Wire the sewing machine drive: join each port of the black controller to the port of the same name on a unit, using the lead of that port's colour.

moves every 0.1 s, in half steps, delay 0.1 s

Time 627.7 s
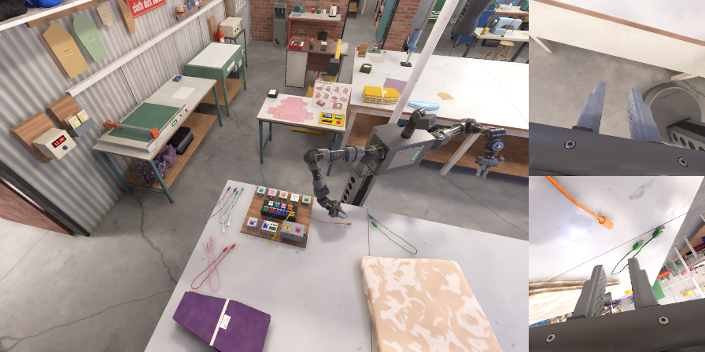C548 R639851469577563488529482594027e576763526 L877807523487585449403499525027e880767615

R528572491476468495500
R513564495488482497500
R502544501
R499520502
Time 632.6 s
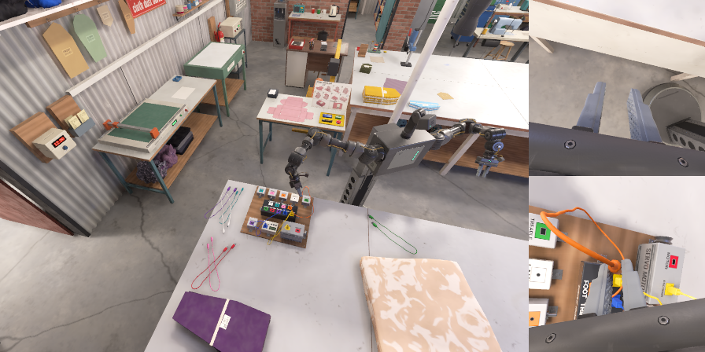C548 R558821492533586461505457410012e581749562 L877807523487585449403499525027e880767615

R428534568520580476500e502520519
R441536567517578473500e503522521
R450536567514578471500
R458536566510576469500
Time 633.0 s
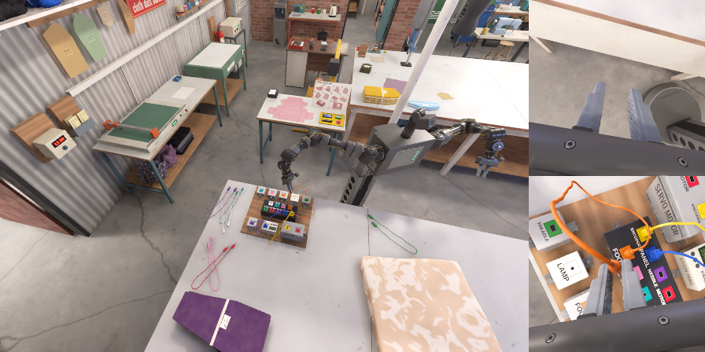C548 R544828506525587457450473418012e582753565 L877807523487585449403499525027e880767615

R462538566506576468500e508536530
R466546566503576466500
R468556562499572469500
R476572546498554477500
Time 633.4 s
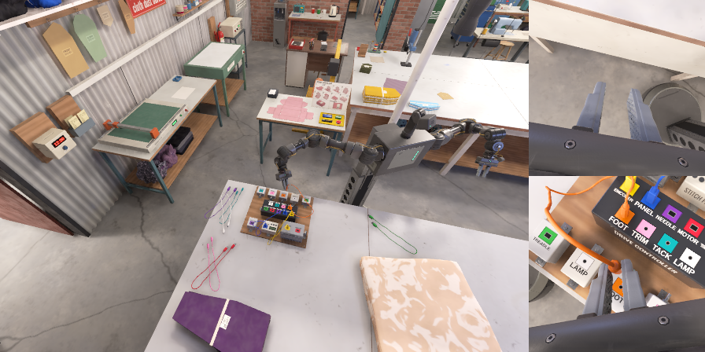C548 R537836519519583448412491454013e583761571 L877807523487585449403499525027e880767615

R484586530498534486500
R492578512499516493500
R496558503
R498530499
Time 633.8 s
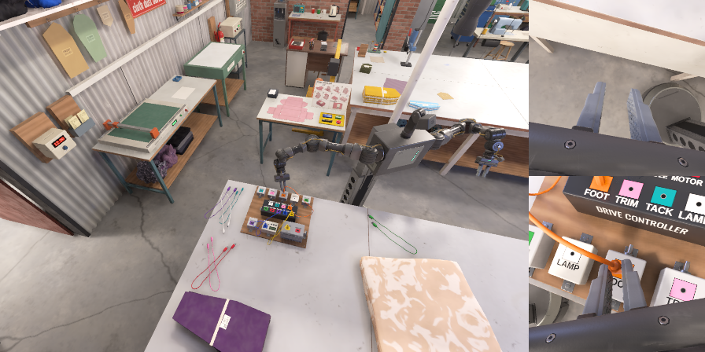C548 R534851524515580443403500474013e584773573 L876807523487585449403500525027e880767615

R500512500
hold
hold
hold
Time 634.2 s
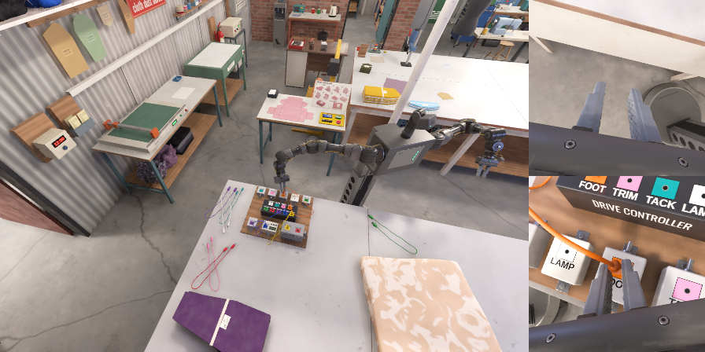C548 R534854524515581443403500474013e584776571 L877807523487585449403499525027e880767615

R500502500
R500506500
R500510500
R500512500
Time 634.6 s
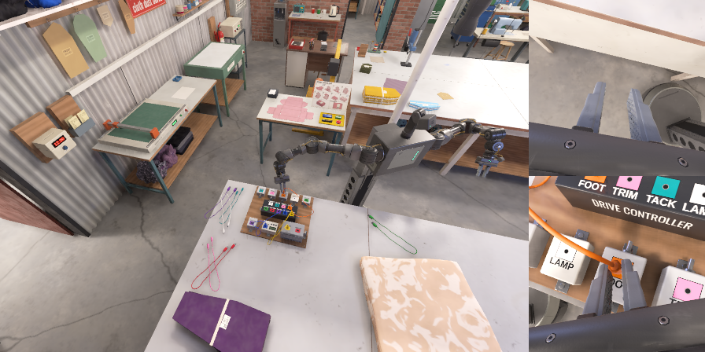C548 R534855524515581443403500474013e584776571 L877807523487585449403500525027e880767615

R500512500
R500510500
R500510500
R500510500
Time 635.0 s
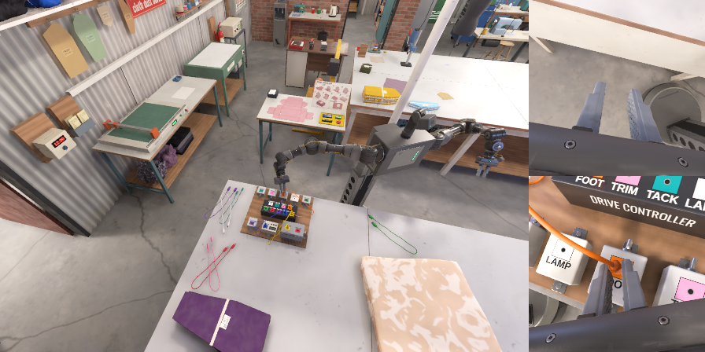C548 R534857524515581443403500474013e583777570 L877807523487585449403500525027e880767615

R500510500
R500512500
R499512502
R499514502
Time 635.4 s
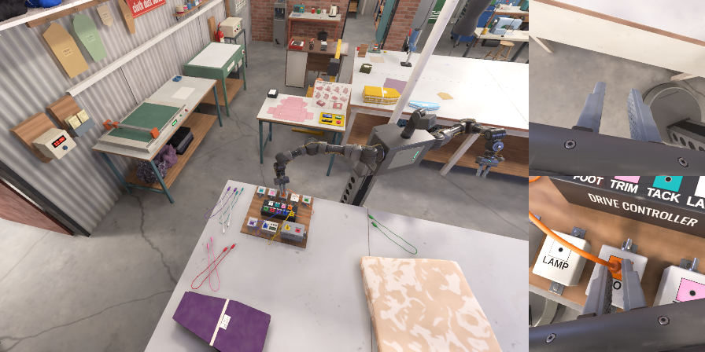C548 R534859524515580442403499474013e583779570 L877807523487585449403499525027e880767615

R499518502
R499520502
R499522502
R499520502
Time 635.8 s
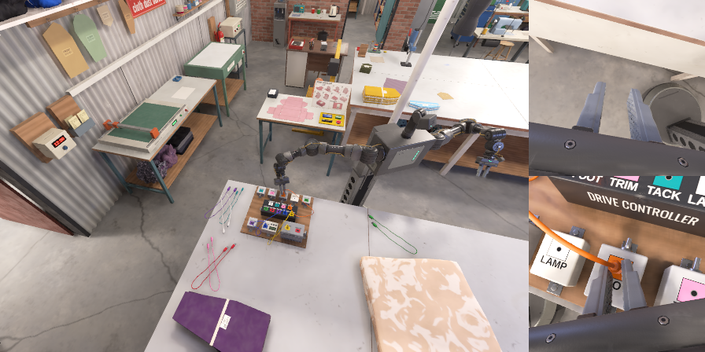C548 R534860524515580442403499474013e583780569 L877807523486585449403499525027e880767615

R501518503
R501516503
R501510503
R501506503
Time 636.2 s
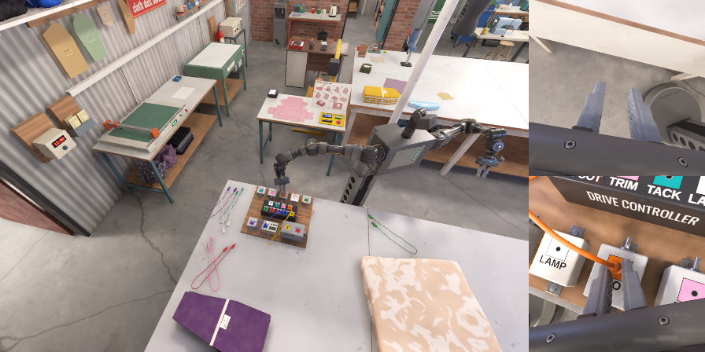C548 R534860524514580442403499474012e583780569 L877807523486585449403499525027e880767615

R501500503
R501496503
R501494503
hold
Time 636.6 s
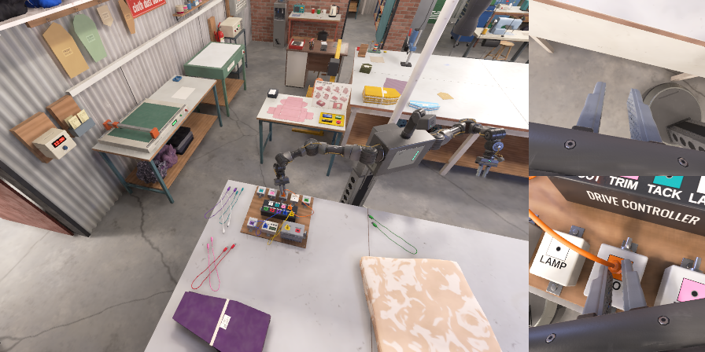C548 R534860524515581443403500474012e583779570 L876807523487585449403500525027e880767615

hold
R500496500500500500514
R499494502
R498478510
R494454522
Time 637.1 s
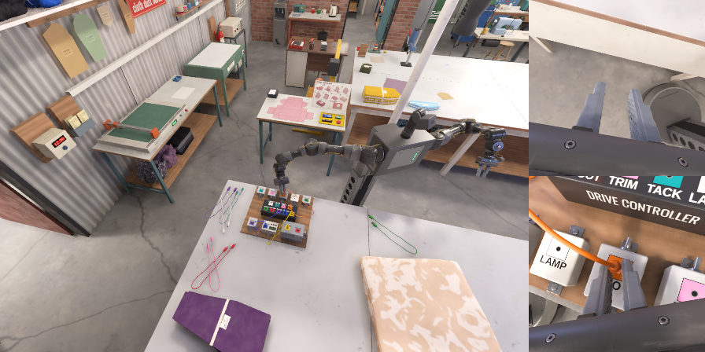C548 R534860524515581443403500474015e583779569 L876807523487585449403500525027e880767615

R495424529
R502402528502500496500
R540406508510496483500
R583430484520492467500e497422496
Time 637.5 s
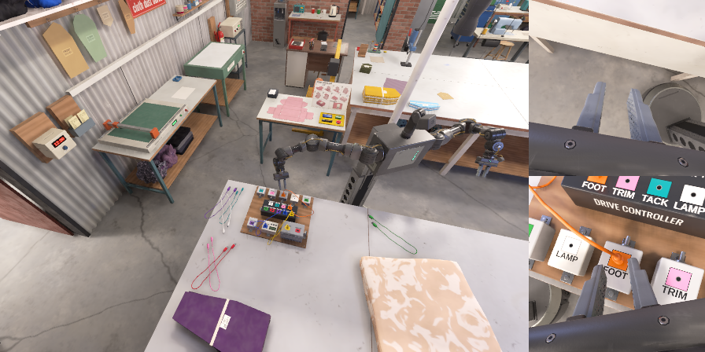C548 R533846529516581444403501474026e584770573 L876807523487585449403500525027e880767615

R617464463530488456500e494420480
R634486455534486452500e490428455
R642500452538482452500e483448439
R641504454540482457500e482464431
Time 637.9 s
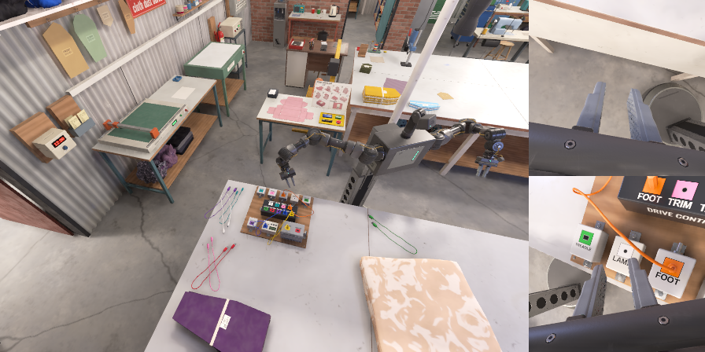C548 R553837523539583460409529471026e583755570 L877807523487585449403500525027e880767615

R641510454543480465500e482472425
R643514455547478471500e481486418
R644520453548474478500e481492400
R640524453547472485500e482506394
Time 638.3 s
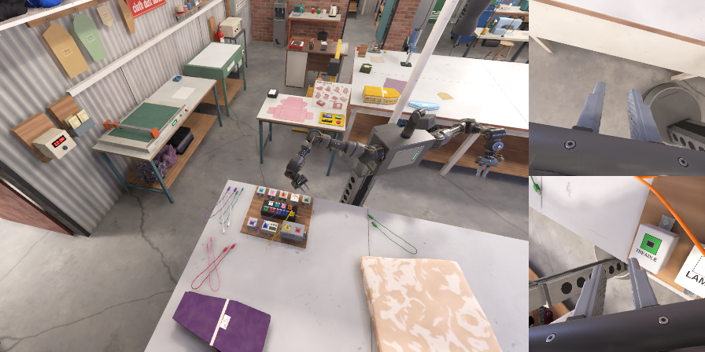C548 R580838515562578490423558473026e580749556 L877807523487585449403500525027e880767615

R639526455545468493500e487516379
R636524456543466498500
R638522457539464505500
R631518458535464510500
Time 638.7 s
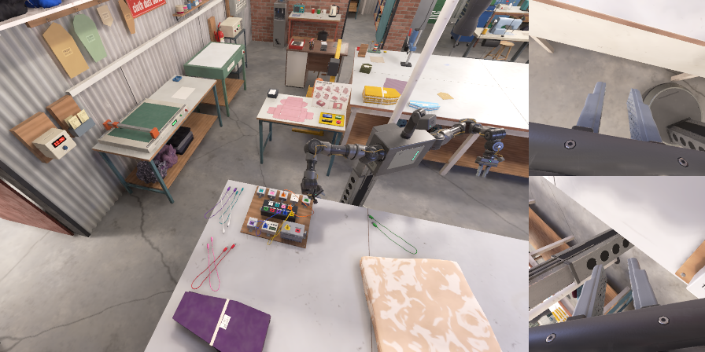C548 R607843506565571528432570478026e577752534 L877807523487585449403500525027e880767615

R604512467525470512500
R569508475516480512500
R547504485511488510500
R544504487509488509500
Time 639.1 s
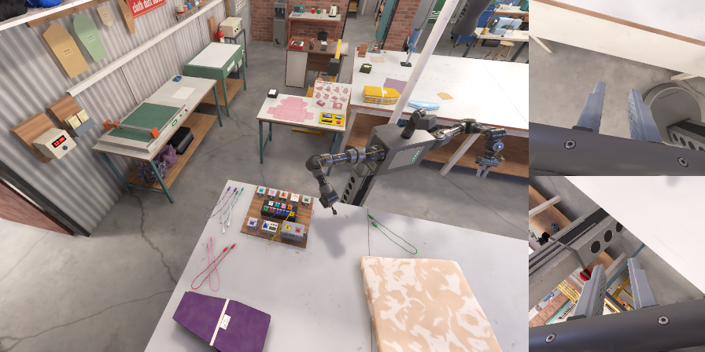C548 R628846499551568553431569478026e579764512 L877807522487585449403499525027e880767615

R544504487509488509500
R548506483511486510500
R564508477513482515500e540536406
R582508472514476522500e565520372
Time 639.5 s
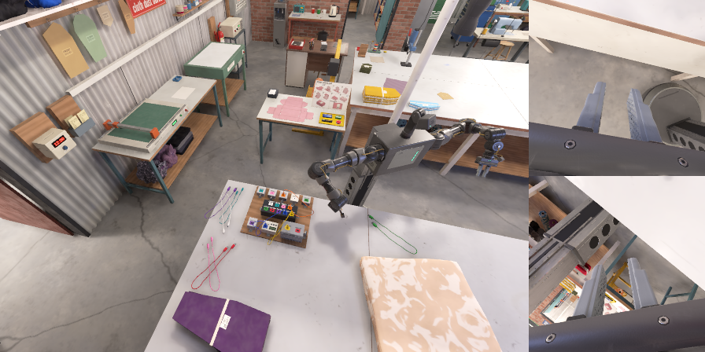C548 R637847496542567561429566476026e582770501 L877807523487585449403500525027e880767615

R593506467515472529500e596504344
R605508466514468535500e634490325
R615508464512466541500e672494320
R618508461505466545500e702490337
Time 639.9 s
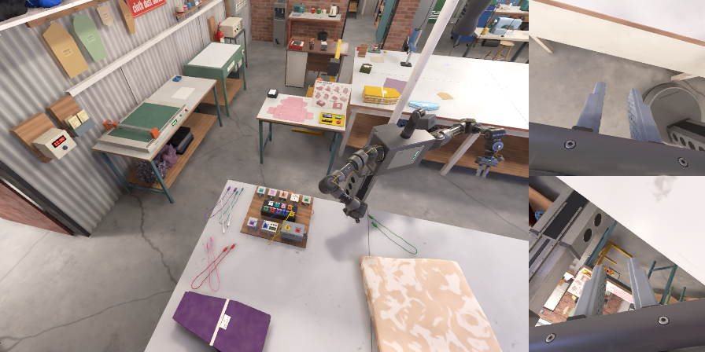C548 R654849491517566573422555469026e600773472 L876807523487585449403500525027e880767615

R617510463499466544500e717494369
R614510465495466544500e737484398
R611510466491466542500e744488430
R611510466488466543500e756486464
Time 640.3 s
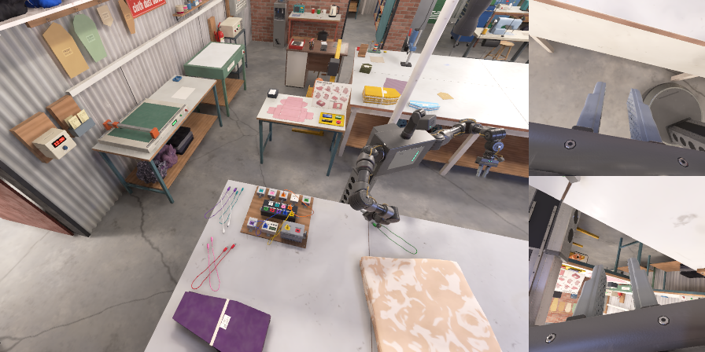C548 R677851483479564574418531451026e642771445 L877807523487585449403500525027e880767615

R600530470487470541500e750496497
R584556476486476533500e730502525
R554568484491484520500e664518533
R524560491494492508500e592520526
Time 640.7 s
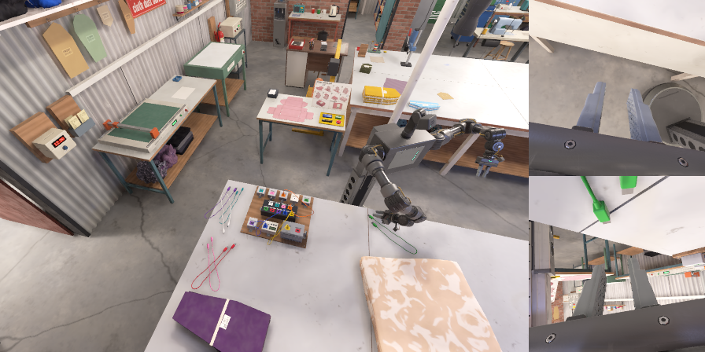C548 R697856477449559562425504434026e690769442 L877807523487585449403499525027e880767615

R504542497e539516512
hold
hold
hold
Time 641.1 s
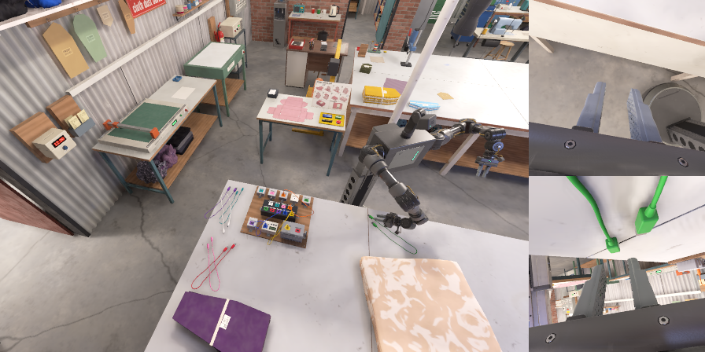C548 R700865476444559559427500431026e703772446 L877807523487585449403500525027e880767615

hold
hold
R491508509
R482518518
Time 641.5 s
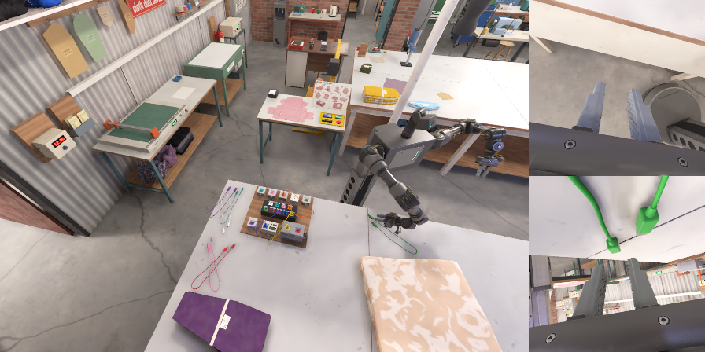C548 R700865476444559558427500431026e703772446 L877807523487585449403499525027e880767615

R476528526
R476532526
R484532519
R491528509501500498474
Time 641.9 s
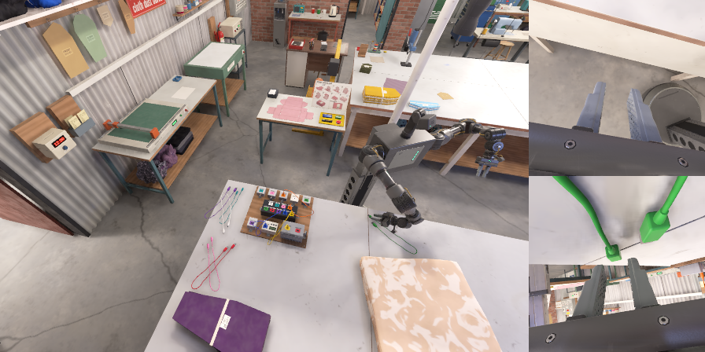C548 R696870480444559559427500431026e699777445 L877807523487585449403499525027e880767615

R498518504
R500508500500500500500
hold
hold
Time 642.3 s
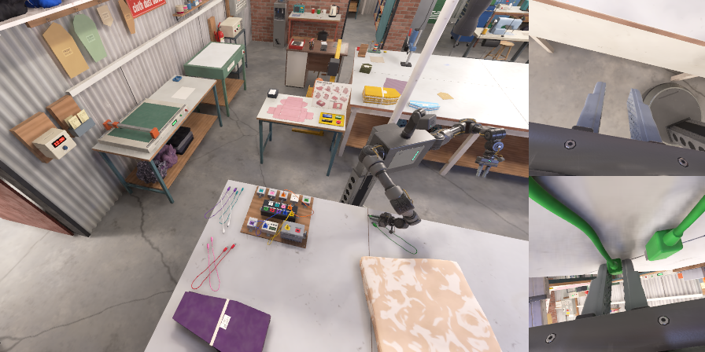C548 R695873481444559559427500431014e698780445 L877807523487585449403499525027e880767615

hold
R502494496499500497500
R502458477489498490500
R504418455476496480500e443388475
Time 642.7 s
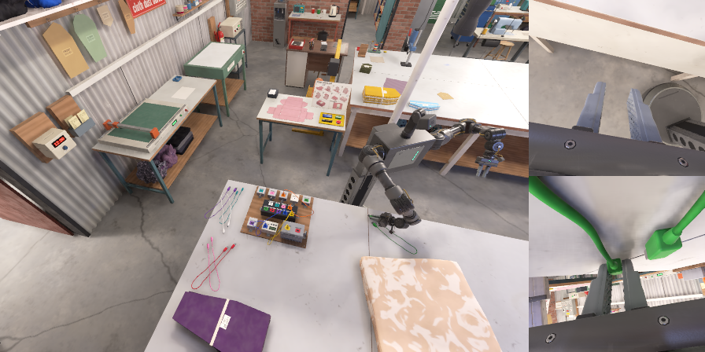C548 R695873481445560558428500431014e698780445 L877807523487585449403499525027e880767615

R506394427461492466500
R508390413454490458500
R508392404449490454500
R505394401448490451500
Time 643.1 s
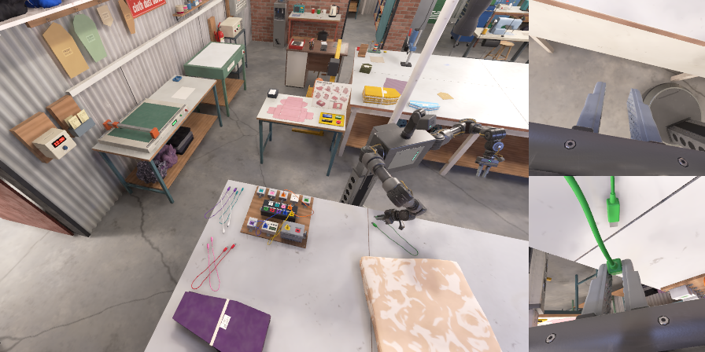C548 R697853466459584536431498427014e683754442 L877807523487585449403499525027e880767615

R493398399445490452500
R476400400443492453500
R451410408441496456500e318456557
R424418413439500460500
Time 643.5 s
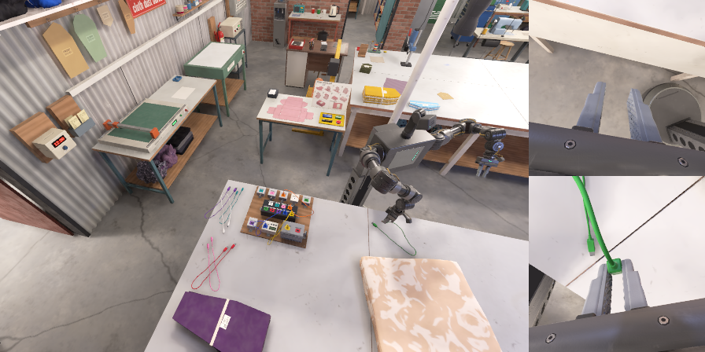C548 R695833447489599499434492425014e655732448 L877807523486585449403499525027e880767615

R397434427441504470500
R381450439444510478500
R370464452448514489500
R368476462454514494500
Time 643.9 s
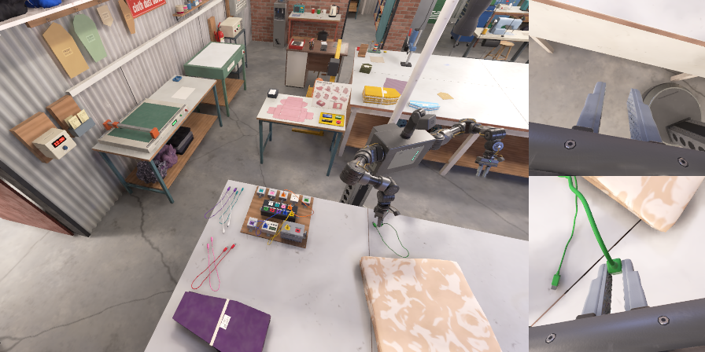C548 R674820433508592461428478434014e617733464 L876807523487585449403499525027e880767615

R362482468458514500500e373586613
R358486472459516503500e382602628
R357490479463516504500e401622634
R357492485464516505500e419638647
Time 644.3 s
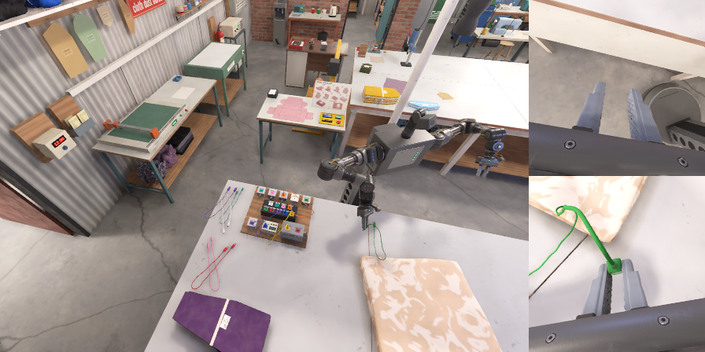C548 R648816427504576436423461450014e591750486 L877807523486585449403499525027e880767615

R356494491469518505500e440632655
R357494498471518506500e465622658
R353496507475518506500e486618655
R358496515477518507500e508614637
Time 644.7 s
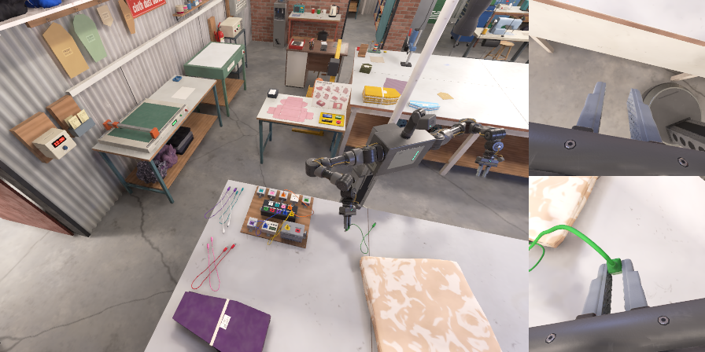C548 R620815425493562422420450468014e578775516 L877807523487585449403499525027e880767615

R357500521481520507500e519604619
R362502525484520506500e528590600
R364504531488522503500e530574585
R366504536488522501500e532562573
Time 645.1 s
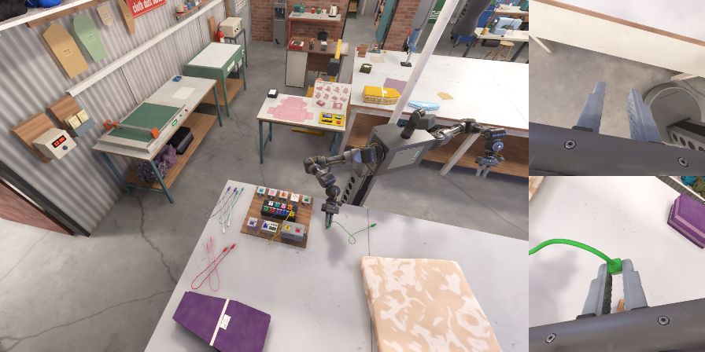C548 R592815429481551416418444485014e581796540 L877807523487585449403499525027e880767615

R366508545491524500500e530550563
R368508550493526501500e525536550
R370510554494526499500e521522541
R370510555495526497500e517518535
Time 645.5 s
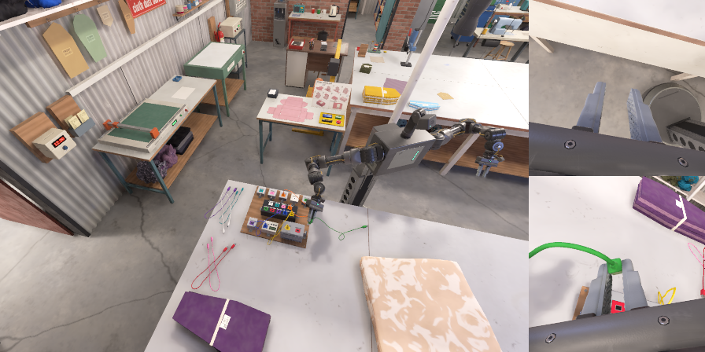C548 R566816438467547418417444501014e586806553 L877807523487585449403499525027e880767615

R370512555495526497500e514514527
R371510556495526497500e510508520
R372512559495528496500e505502513
R375514562497526492500e499496506
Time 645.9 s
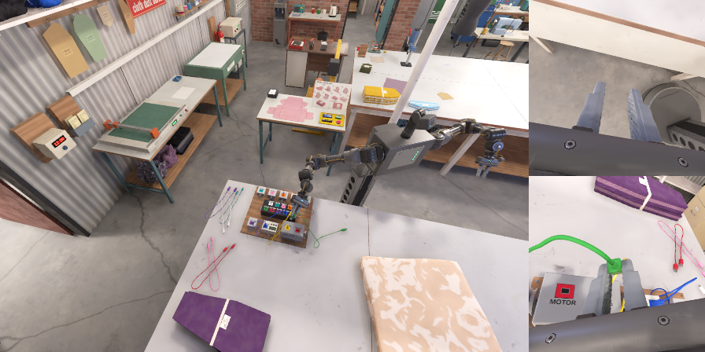C548 R540819449454545423418446518014e589809559 L877807523487585449403499525027e880767615

R382522570501524485500e492484503
R388528582503522475500e485468499
R403538591510516460500e474444494
R418542598512512451500
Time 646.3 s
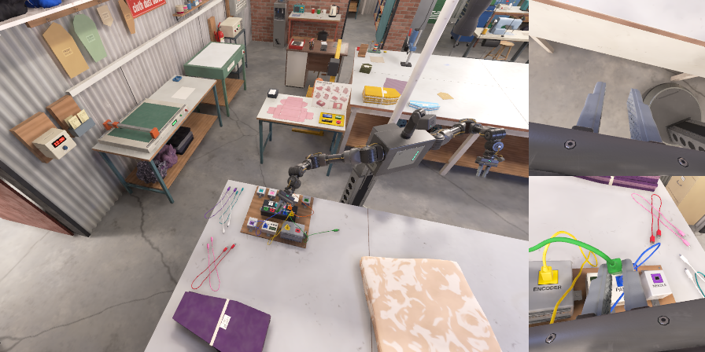C548 R517824464449551431415457530014e588806560 L877807523487585449403499525027e880767615

R442542590515506450500e459402478
R463538573515500454500e460392468
R472536564515496459500e461386446
R477536553514496467500e468404427
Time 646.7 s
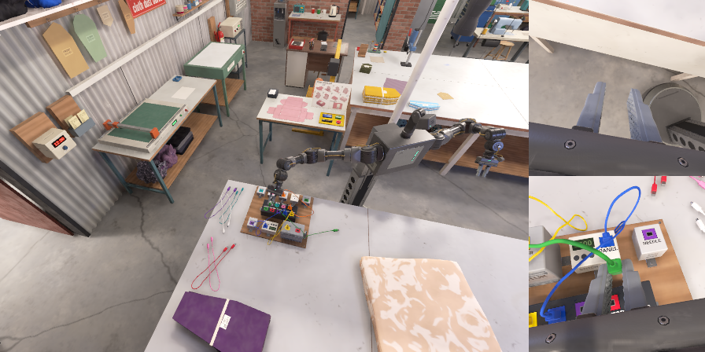C548 R506832480468572438406484529014e581788556 L877807523487585449403500525027e880767615

R479538539511498477500e480432420
R484542524507500486500e489468422
R484544519505500489500e495488418
R485542517504500491500e498502424
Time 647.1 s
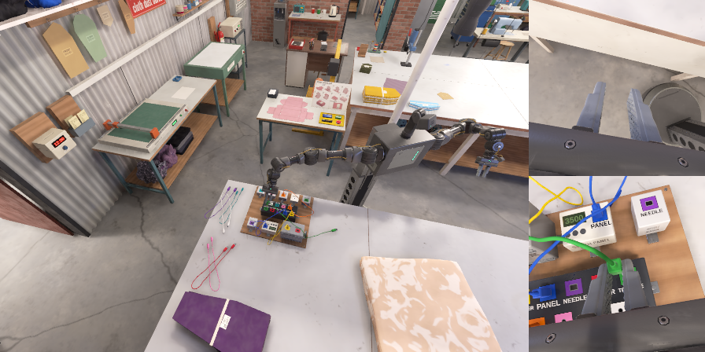C548 R502839487481579442404497527014e576774542 L877807523487585449403499525027e880767615

R487540514e502516450
R490538506502498496500e503522479
R494528504e503518495
Re501508498
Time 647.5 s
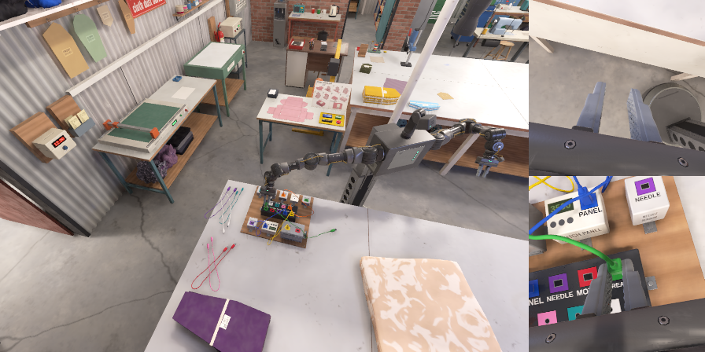C548 R500847490485581444403500526014e576776531 L877807523487585449403499525027e880767615

R500502500
hold
hold
R502502501
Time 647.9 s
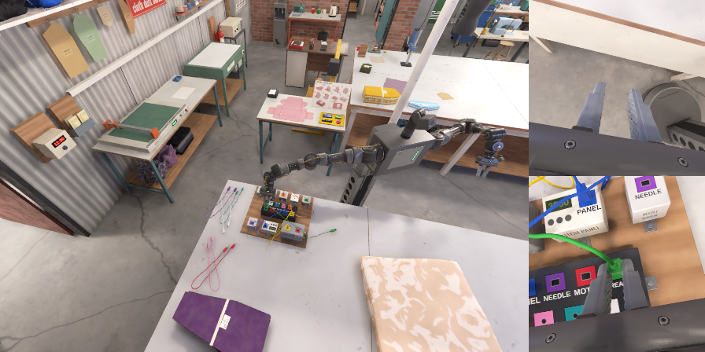C548 R500848490485581444403500526014e577777531 L877807523487585449403499525027e880767615

R503506499
R504510497
R504512497
R501512498
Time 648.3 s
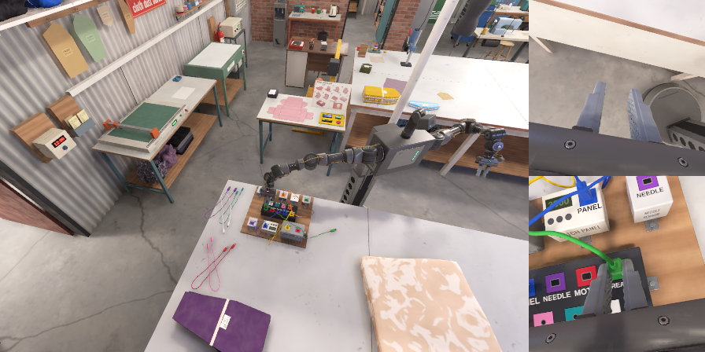C548 R500850489485581443403500526014e577778531 L877807523487585449403500525027e880767615

R500512500
R500510500
R500512500
R500512500
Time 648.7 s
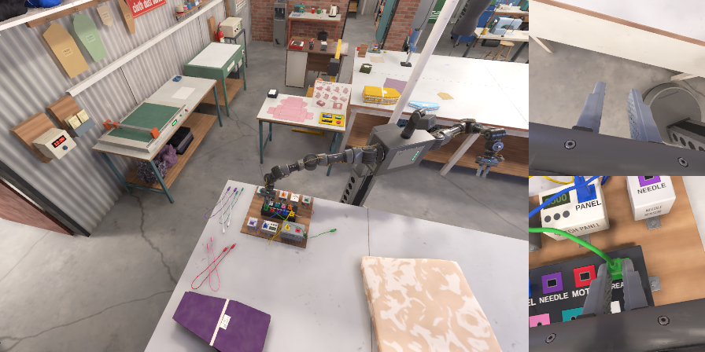C548 R501852489485581443403500526014e577779531 L877807523487585449403500525027e880767615

R500512500
R502512501
R502514501
R502516501
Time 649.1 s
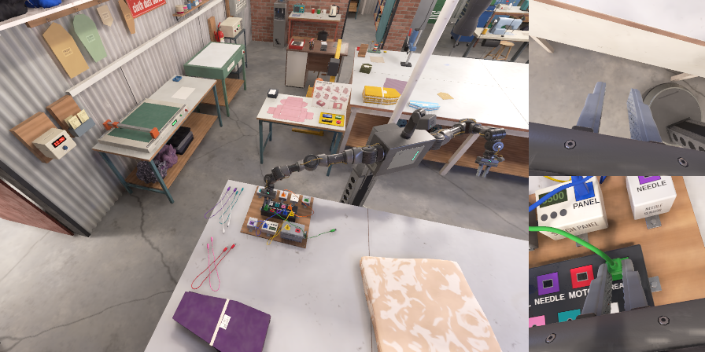C548 R500854489485581443403500526014e577781531 L877807523487585449403499525027e880767615

R502516501
R502520501
R502524501
R502524501
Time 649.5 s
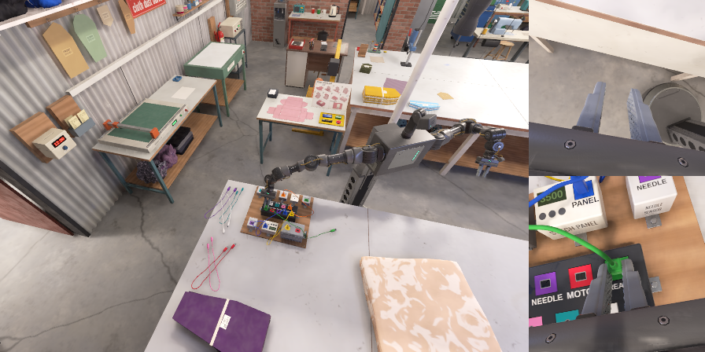C548 R500855489484580443403499526014e577782531 L877807523486585449403499525027e880767615

R502524501e499500515
hold
R502526501
R502522501504500497500
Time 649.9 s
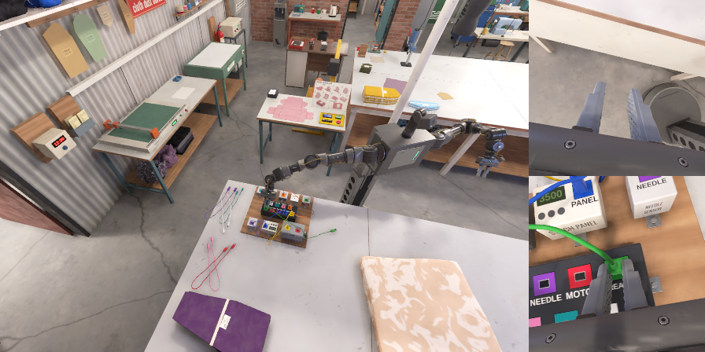C548 R500855489484580442403499526014e577782533 L878807523486585449403499525027e880767615

R502518501
R502512501
R502508501
R502502501
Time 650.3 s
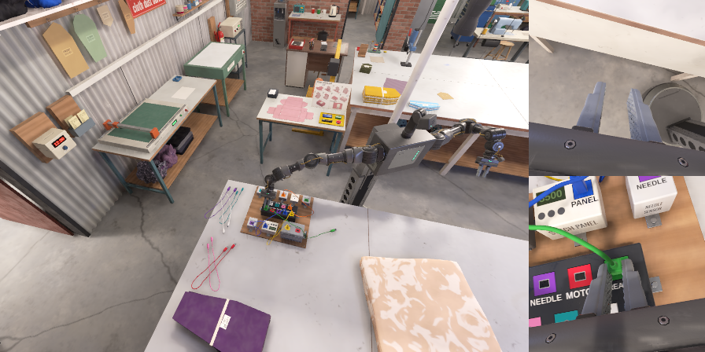C548 R500855489484580442403499526014e577781535 L877807523486585449403499525027e880767615

R502498501
R502496501
hold
hold
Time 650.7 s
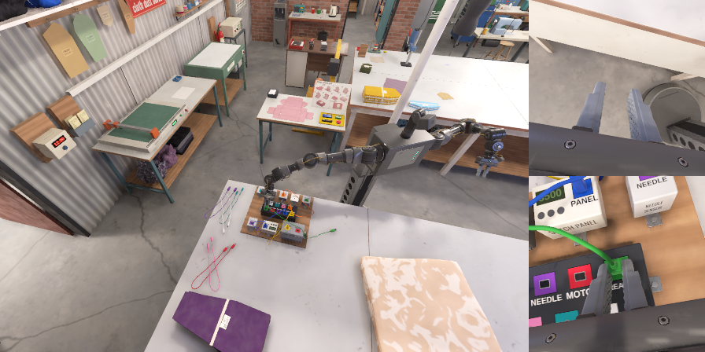C548 R500855489485581443403500526014e577779535 L876807523487585449403500525027e880767615

R503498499500500500513
R502496501
R504482511
R506462520
R507428528
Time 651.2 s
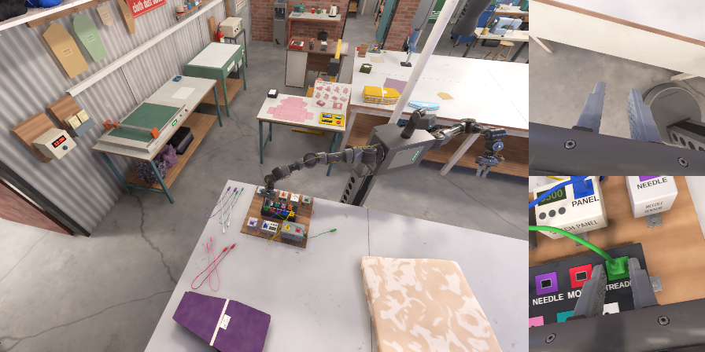C548 R501854489485581443403500526027e577778536 L877807523487585449403499525027e880767615

R508398526
R508384521
R507388512
R504412506
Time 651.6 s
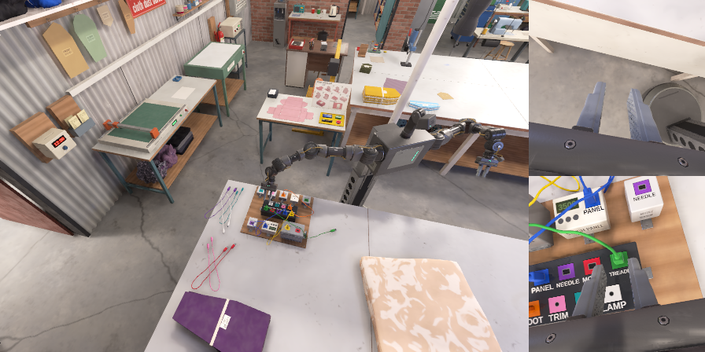C548 R502837495484581444404500526027e577765547 L876807523487585449403500525027e880767615

R501440503
R500470500
hold
hold
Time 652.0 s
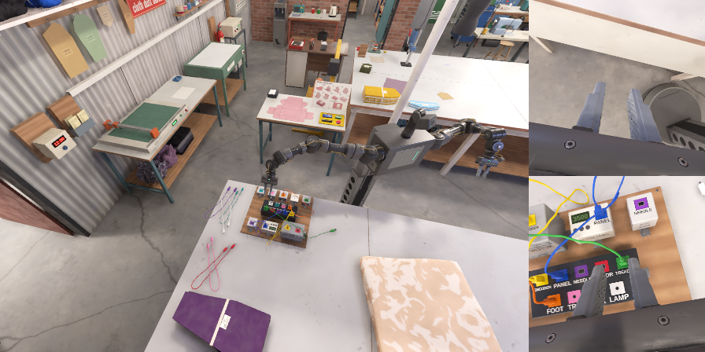C548 R503823495484581444403500526027e577756550 L877807523487585449403499525027e880767615

hold
hold
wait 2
R499502502
hold
